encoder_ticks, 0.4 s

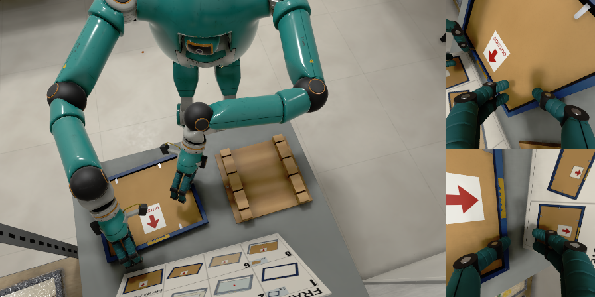R joints 92 48 -36 66 62 -74 8, 758 -205 55, 50 21 -84, 78 30 54, 33, tips 0 -24 145, 12 26 147, -12 26 147. L joints 106 33 -64 92 -126 78 -123, 604 -78 45, 51 -24 -83, -75 35 -56, 35, tips 0 27 146, 12 -26 146, -12 -26 146. Torso joints 369. Camera 852 1 858, -42 4 -91, 6 100 2
3095,2595,1634,2797,2751,1202,2138,33,0,-24,145,12,26,147,-12,26,147,3250,2420,1316,3099,610,2939,650,35,0,27,146,12,-26,146,-12,-26,146,369

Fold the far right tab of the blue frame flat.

3067,2607,1637,2833,2748,1206,2152,38,0,-30,145,12,26,147,-12,26,147,3246,2420,1312,3098,608,2937,650,47,0,38,148,12,-25,146,-12,-26,146,368
